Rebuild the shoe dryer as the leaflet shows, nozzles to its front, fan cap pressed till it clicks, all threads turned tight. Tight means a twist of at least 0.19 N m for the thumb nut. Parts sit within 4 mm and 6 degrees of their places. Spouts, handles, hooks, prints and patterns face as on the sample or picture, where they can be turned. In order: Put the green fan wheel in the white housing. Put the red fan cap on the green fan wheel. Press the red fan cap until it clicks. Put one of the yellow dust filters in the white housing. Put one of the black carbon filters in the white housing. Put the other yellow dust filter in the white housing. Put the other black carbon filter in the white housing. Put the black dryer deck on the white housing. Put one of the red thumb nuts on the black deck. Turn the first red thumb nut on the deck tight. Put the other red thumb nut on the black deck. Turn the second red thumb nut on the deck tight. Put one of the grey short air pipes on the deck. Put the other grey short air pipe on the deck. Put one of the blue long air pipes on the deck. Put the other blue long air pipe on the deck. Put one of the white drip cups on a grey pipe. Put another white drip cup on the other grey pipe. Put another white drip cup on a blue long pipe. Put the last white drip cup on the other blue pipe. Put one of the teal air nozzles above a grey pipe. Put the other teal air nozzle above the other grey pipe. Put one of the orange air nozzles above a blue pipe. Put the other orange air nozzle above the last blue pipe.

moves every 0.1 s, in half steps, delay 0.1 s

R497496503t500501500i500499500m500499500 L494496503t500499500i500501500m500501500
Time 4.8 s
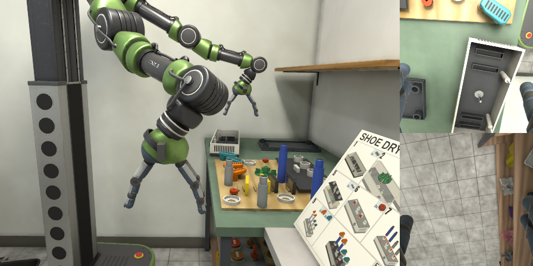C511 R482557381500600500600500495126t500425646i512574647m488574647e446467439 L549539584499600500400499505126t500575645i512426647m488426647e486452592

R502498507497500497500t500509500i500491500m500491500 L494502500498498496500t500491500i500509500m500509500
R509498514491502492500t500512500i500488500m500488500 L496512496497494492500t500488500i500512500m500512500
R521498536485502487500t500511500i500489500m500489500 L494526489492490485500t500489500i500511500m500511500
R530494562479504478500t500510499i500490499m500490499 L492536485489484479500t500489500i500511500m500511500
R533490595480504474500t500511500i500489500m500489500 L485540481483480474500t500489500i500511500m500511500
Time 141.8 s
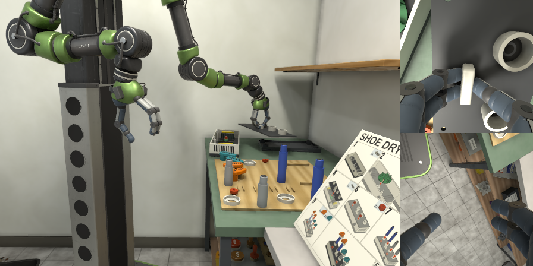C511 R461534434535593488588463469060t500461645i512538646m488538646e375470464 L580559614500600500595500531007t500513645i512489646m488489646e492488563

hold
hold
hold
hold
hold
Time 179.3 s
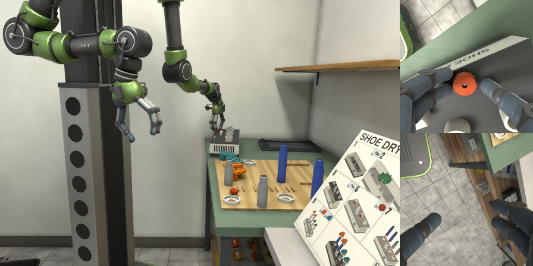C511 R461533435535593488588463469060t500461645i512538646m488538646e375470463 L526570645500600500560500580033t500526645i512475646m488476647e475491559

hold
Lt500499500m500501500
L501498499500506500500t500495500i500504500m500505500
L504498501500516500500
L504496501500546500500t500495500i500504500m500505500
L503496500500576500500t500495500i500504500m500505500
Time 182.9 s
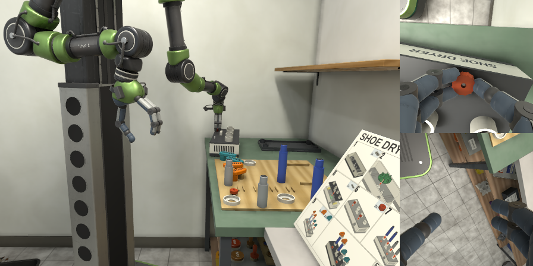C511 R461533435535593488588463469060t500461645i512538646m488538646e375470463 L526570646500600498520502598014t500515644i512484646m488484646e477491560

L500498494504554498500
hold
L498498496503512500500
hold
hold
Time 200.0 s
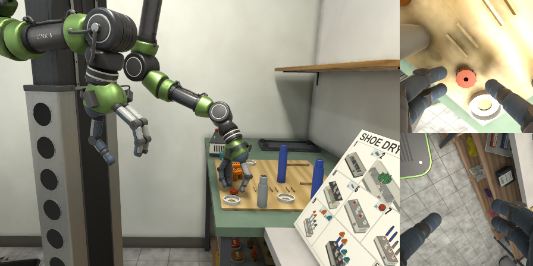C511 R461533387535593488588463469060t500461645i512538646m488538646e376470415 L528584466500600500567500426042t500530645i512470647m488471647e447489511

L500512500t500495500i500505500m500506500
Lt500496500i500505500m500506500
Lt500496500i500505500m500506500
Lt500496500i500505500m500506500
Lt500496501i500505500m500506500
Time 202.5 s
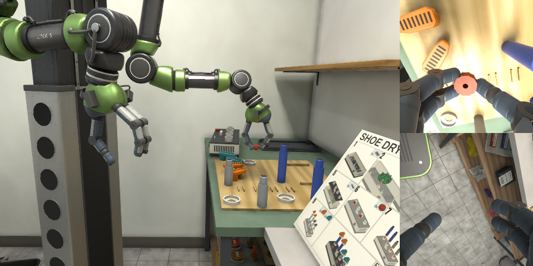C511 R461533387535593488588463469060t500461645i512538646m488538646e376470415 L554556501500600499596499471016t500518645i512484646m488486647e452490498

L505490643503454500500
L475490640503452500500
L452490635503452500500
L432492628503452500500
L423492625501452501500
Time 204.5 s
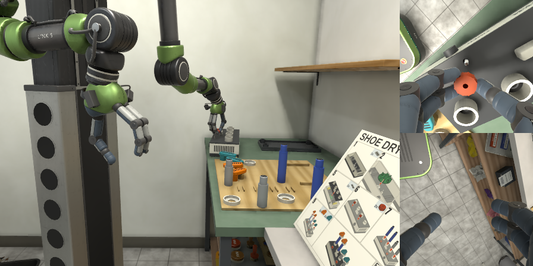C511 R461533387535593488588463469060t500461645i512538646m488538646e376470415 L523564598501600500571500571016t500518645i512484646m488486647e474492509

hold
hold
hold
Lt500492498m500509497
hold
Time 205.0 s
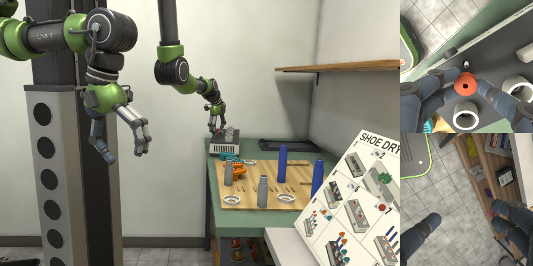C511 R461533387535593488588463469060t500461645i512538646m488538646e376470415 L523565598501600500571499571016t500518645i512484646m488486647e474492509

L500498497
hold
hold
hold
L492502506499500501500
L485506513
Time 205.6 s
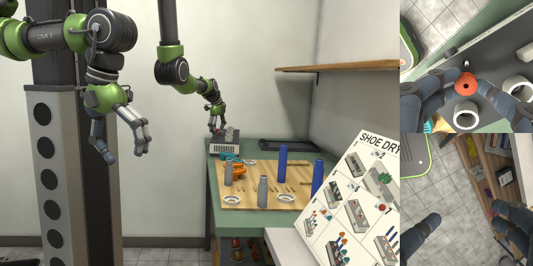C511 R461533387535593488588463469060t500461645i512538646m488538646e376470415 L523565598501600500571499571016t500518646i512485646m488486647e474492509

L482508516
L485508513499500501500
L490504508
L494502503
L497506500
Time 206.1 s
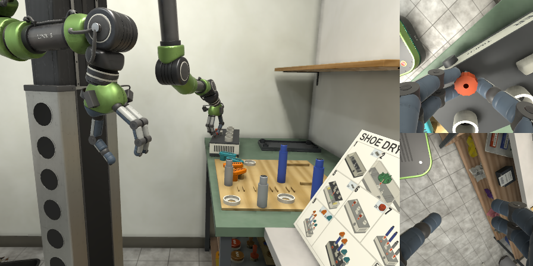C511 R461533387535593488588463469060t500461645i512538646m488538646e376470415 L520566600500600499571501571016t500518646i512485646m488486647e474491511

L499510499
L499516499
L500518500
hold
hold
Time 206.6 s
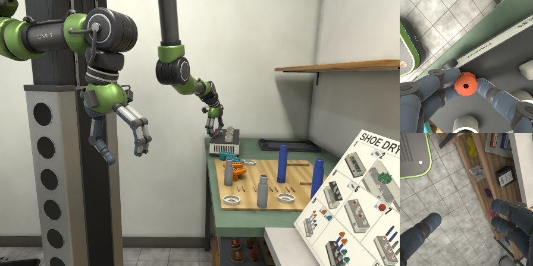C511 R461533387535593488588463469060t500461645i512538646m488538646e376470415 L520569601499600499571501571016t500518646i512485646m488486647e475491512

hold
L499502499
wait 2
L504498501501514499500t500488496i500509497m500511496
L507498504501534499500t500487495i500510496
L507496504501570499500
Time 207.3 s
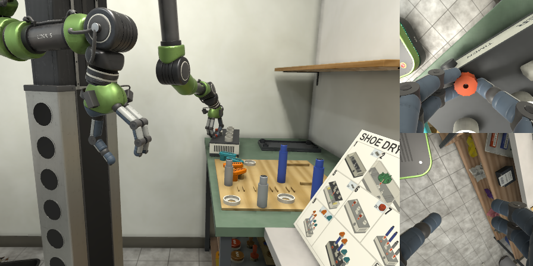C511 R461533387535593488588463469060t500461645i512538646m488538646e376470415 L520569601500600500575501566015t500518645i512485646m488486647e475491512

L507496504501604499500m500512496
L506496503501628499500
L506496500501638499500
L506496500500642497500
L504496498500642497500
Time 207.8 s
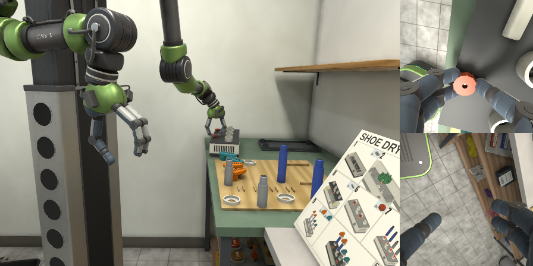C511 R461533387535593488588463469060t500461645i512538646m488538646e376470415 L520569600499600500599501489015t500517645i512484646m488485647e477489524

L503496497497642497500
L503498497499642499500
L501498496499642499500
L501498496499642499500
L500498494497642500500
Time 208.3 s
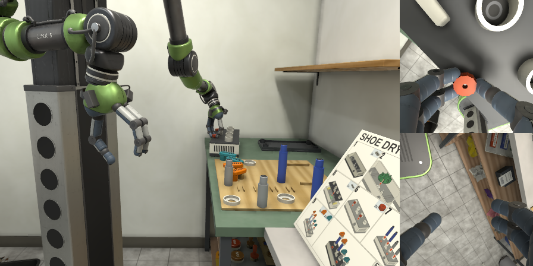C511 R461533387535593488588463469060t500461645i512538646m488538646e376470416 L520569600500600501544501410015t500517645i512485646m488485647e484482540

L500498494497642500500
L498498496497642500500
L497498494499642501500
L496498496499642501500
L496498496499642504500
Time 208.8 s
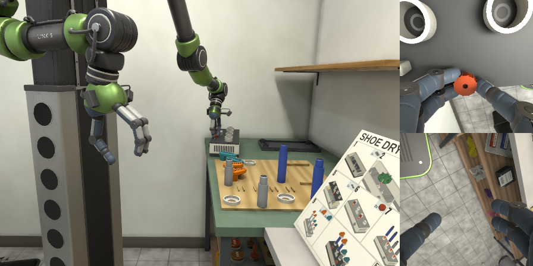C511 R461533387535593488588463469060t500461645i512538646m488538646e376470416 L519569600501600501457501410015t500517645i512485646m488486647e491478545

L496498496499642504500
L494498497500642503500
L494498497500642503500
L494496500500642503500
L494496500500642503500t500489496m500513495
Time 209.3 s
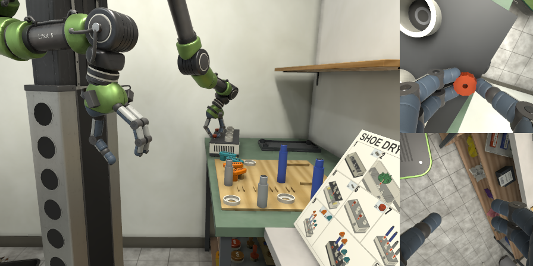C511 R461533387535593488588463469060t500461645i512538646m488538646e376470416 L519569600501600500401501487015t500517645i512485646m488486647e493482536

L496496502500642503500
L496496502501642501500
L497496503501642501500
L496496504504642501500
L497496506504640501500
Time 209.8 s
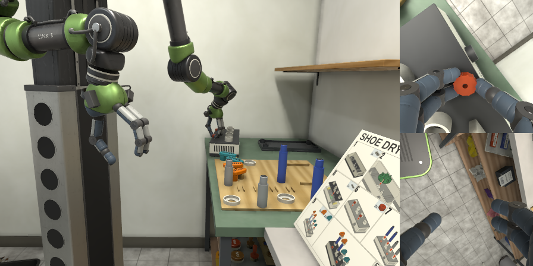C511 R461533387535593488588463469060t500461645i512538646m488538646e376470415 L519570601500600498444502583015t500517645i512484646m488486647e482489519

L497496506504634501500
L497498506503626500500
L497500503504608498500
L500500500504584498500
L500502497504556498500
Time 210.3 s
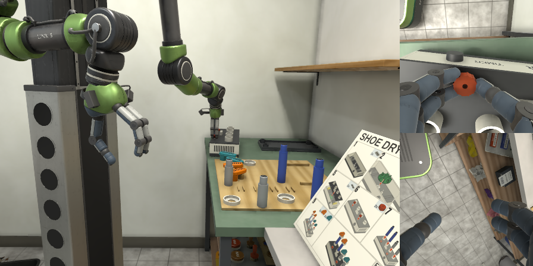C511 R461533387535593488588463469060t500461645i512538646m488538646e376470415 L520570601500600499519501598015t500517645i512485646m488486647e476491512

hold
hold
hold
L499500501
hold
Lt500492498i500507498m500509497
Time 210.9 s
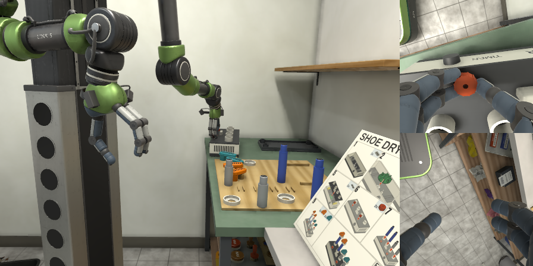C511 R461533387535593488588463469060t500461645i512538646m488538646e376470415 L520570601500600500536500593015t500518645i512485646m488486647e475491510

L499500504500494500500t500498499i500502499m500503499
L500498506500482500500t500501500i500499500m500499500
L500498506500452500500t500502500i500498500m500498500
L500496506500420500500t500504500i500497500m500497500
L499496504501390501500t500505500i500496500m500496500
L499494504501372501500t500505500i500492500m500492499
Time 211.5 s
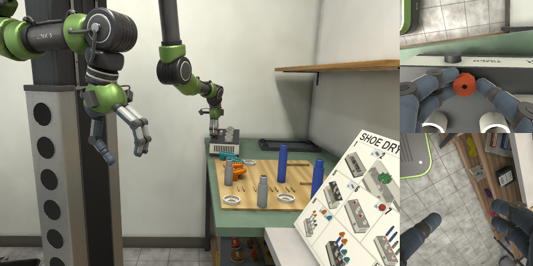C511 R461533387535593488588463469060t500461645i512538646m488538646e376470415 L519570601500600499515501599020t500520645i512482646m488482647e476491512

L497494503503364503500i500493500m500492499
L497496500503360503500t500502500i500496500m500496499
L496496499501360501500m500499500
L497496497501360501500t500501500
L496496496501360501500
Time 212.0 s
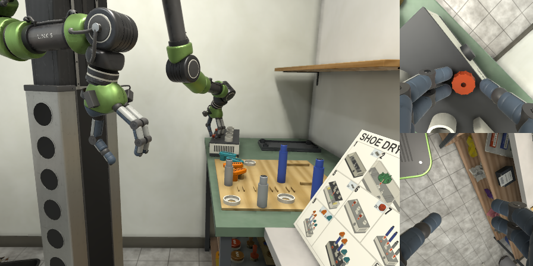C511 R461533387535593488588463469060t500461645i512538646m488538646e376470416 L519569601501600500422501563033t500525645i512475646m488475646e486488524

L497498494499360501500
L497498494499360501500
L497498494499360501500
L498498493499362501500
L498498493497362500500
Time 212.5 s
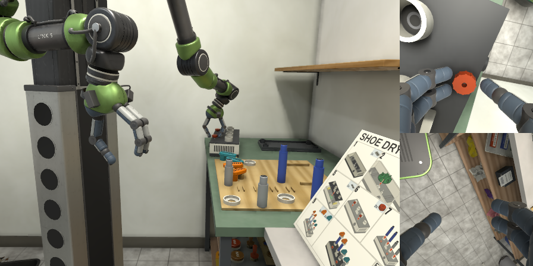C511 R461533387535593488588463469060t500461645i512538646m488538646e376470416 L519569600500600501405500469033t500526645i512475646m488475647e493481539

L500498494499362499500
L500498494499360499500
L501496496499360499500
L501496496497360500500
L504496496499362499500
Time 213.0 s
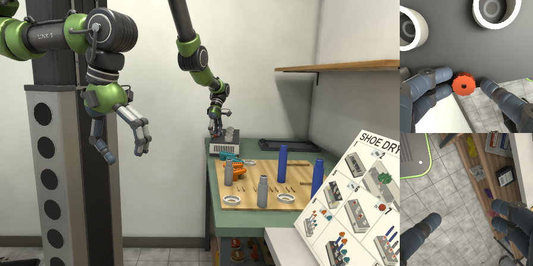C511 R461533387535593488588463469060t500461645i512538646m488538646e376470416 L519569600500600501474501403033t500526645i512475646m488475647e490479545

L504498496499362499500
L503498497500360500500
L503498497499360499500
L503498500499360499500
L503498500500362497500
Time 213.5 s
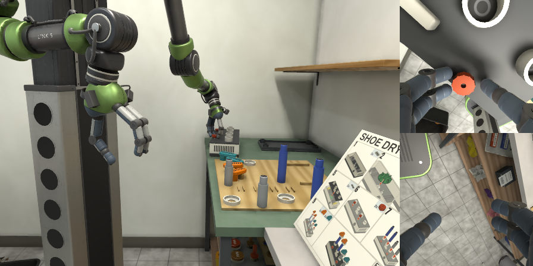C511 R461533387535593488588463469060t500461645i512538646m488538646e376470416 L520569600500600500567500426033t500526645i512475646m488475647e481485534

L501496501501362499500
L501496501501360499500
L501496501501360499500
L501498501501362499500
L501498501501370499500
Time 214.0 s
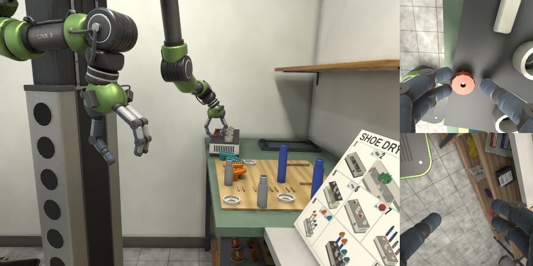C511 R461533387535593488588463469060t500461645i512538646m488538646e376470415 L520569600500600499600500506033t500526645i512475646m488475647e477490521

L501500501503378500500
L500502500503398500500
L496506499503420500500
L496504499501450499500
L496502499501474499500
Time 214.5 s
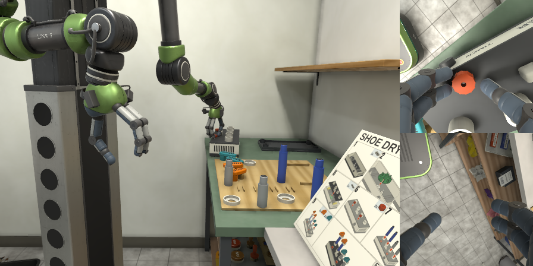C511 R461533387535593488588463469060t500461645i512538646m488538646e376470415 L520569601500600500564500577033t500526645i512475646m488475647e475491511

hold
hold
hold
L501498501500506500500t500499500i500501500m500502500
L503498503500516500500t500495500i500504500m500505500
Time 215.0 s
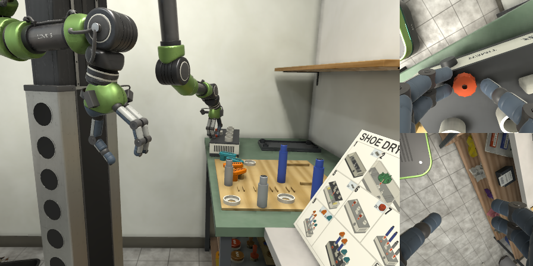C511 R461533387535593488588463469060t500461645i512538646m488538646e376470415 L520570601500600500555500584033t500526645i512475646m488475647e475491511

L503496503500544500500
L503496500500576500500t500495500i500504500m500505500
L504496498500606500500t500495500i500504500m500505500
L504496498500626500500t500495500i500504500m500505500
L504496498501636499500t500495500i500504500m500499500
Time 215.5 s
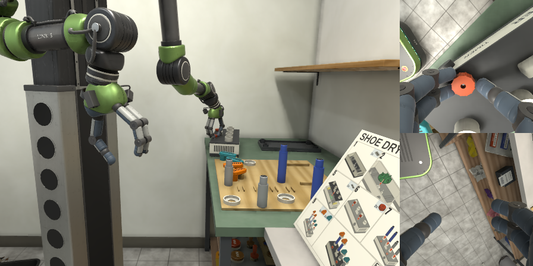C511 R461533387535593488588463469060t500461645i512538646m488538646e376470415 L520570601499600500585501552021t500519645i512480646m488482647e476491515

L501496499500640497500t500495500i500499500
L501498499500640497500t500499499i500502499m500503499
L500498497499640499500t500495497i500506498m500509497
L497498497500640500500t500491496i500510497m500513496
L497498497500640500500t500489496i500510497m500514496
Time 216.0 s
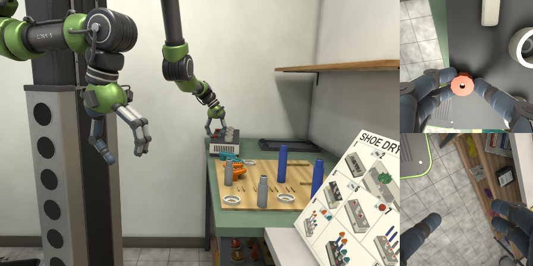C511 R461533387535593488588463469060t500461645i512538646m488538646e376470415 L520570600500600501591500458017t500516645i512481646m488482647e480486531

L498498496499640501500m500512496
L498498496499640501500t500489496
L498498496499642501500i500507498
L497498497499642501500
L497498497499640501500
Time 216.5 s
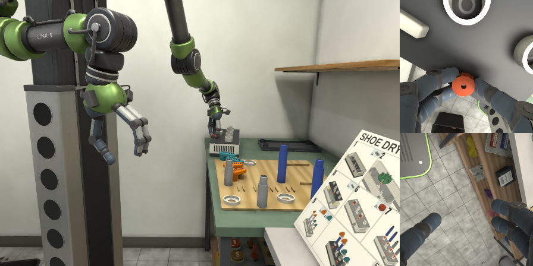C511 R461533387535593488588463469060t500461645i512538646m488538646e376470415 L520570600501600501514501401015t500516645i512483646m488483646e488479544

L496498499500640503500
L496498499500640503500
L496498499502642504500
L494498500502642504500
L496496502502642504500
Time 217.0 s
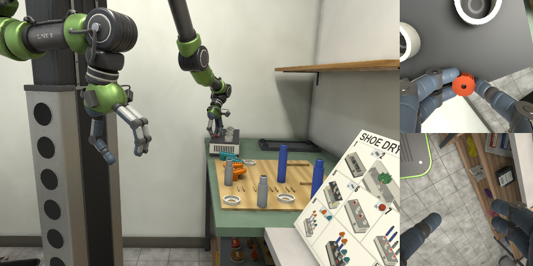C511 R461533387535593488588463469060t500461645i512538646m488538646e376470416 L519570600501600500425501434015t500516645i512483646m488483646e493479541

L496496502502640504500
L496496502503640503500
L497496503503642503500
L499496501503642503500
L500496503504642501500
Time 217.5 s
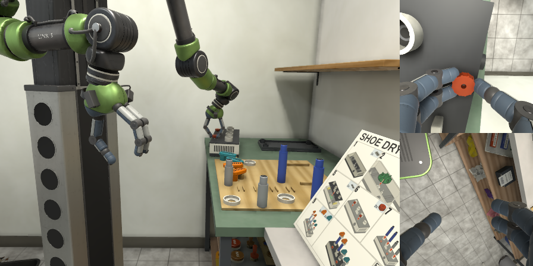C511 R461533387535593488588463469060t500461645i512538646m488538646e376470416 L519570601501600499404501527016t500516645i512483646m488483646e488486527

L499496504503642500500
L499494504503642500500
L499494504503640500500
L499496504506634500500
L500496503504626498500
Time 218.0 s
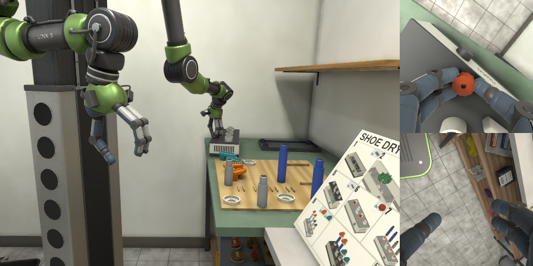C511 R461533387535593488588463469060t500461645i512538646m488538646e376470415 L519570601500600498470502596016t500516645i512483646m488483646e479491515

L500498500504606498500
L500500497504582498500
L501500496504554498500
L498500496504530498500
L498500496
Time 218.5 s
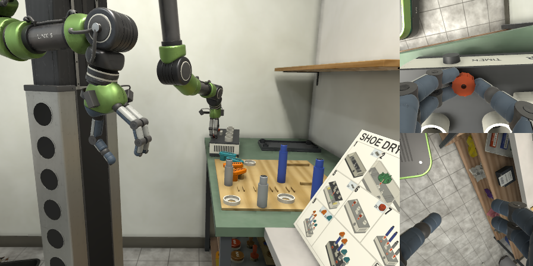C511 R461533387535593488588463469060t500461645i512538646m488538646e376470415 L520570601500600499533501594015t500516645i512483646m488483646e475491511

hold
hold
L499500499500498500500m500510497
L500498500500494500500t500495498i500503499m500505499
L499498501500482500500t500501500i500499500m500499500
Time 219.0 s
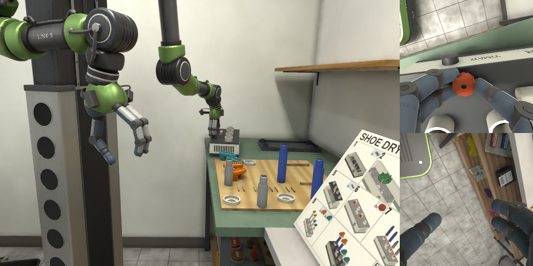C511 R461533387535593488588463469060t500461645i512538646m488538646e376470415 L520570601500600500536500593015t500516645i512483646m488483646e475491511

L497496503500454500500t500502500i500498500m500499500
L499496504500424500500t500503500i500497500m500497500
L500494503500394500500t500504500i500496500m500497500
L500494503501376501500t500507500i500493500m500494499
L499494501501364501500i500493500m500496500
